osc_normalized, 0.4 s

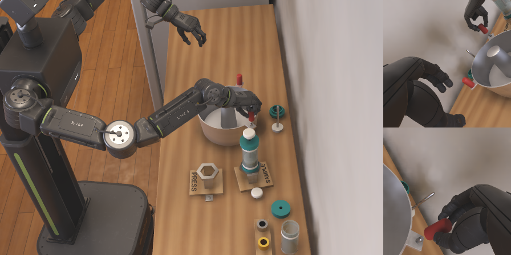R 712 10 975, 26 2 -97, 80 56 22, 14, tips 13 26 104, 20 53 105, 5 52 105, -9 36 47, -18 35 43. L 497 249 1063, 29 3 -96, -90 35 -26, 42, tips 12 -12 104, 20 -66 105, 5 -67 105, -9 -34 55, -18 -33 50. Camera 871 -1217 2223, -20 66 -72, 98 18 -10

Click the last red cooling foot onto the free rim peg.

[0.001, -0.017, -0.054, -0.004, 0.078, 0.007, 0.99, 0.000, 0.000, 0.000, 0.000, 0.000, 0.000, 0.000, 0.000, 0.000, 0.000, 0.000, 0.000, 0.000, 0.000, 0.000, 0.000, 0.000, 0.000, 0.000, 0.000, 0.000, -0.05, 0.000, 0.000, 0.000, 0.000, 0.000, 0.000, 0.000, 0.000, 0.000, 0.000, 0.000, 0.000, 0.000, 0.000, 0.000]
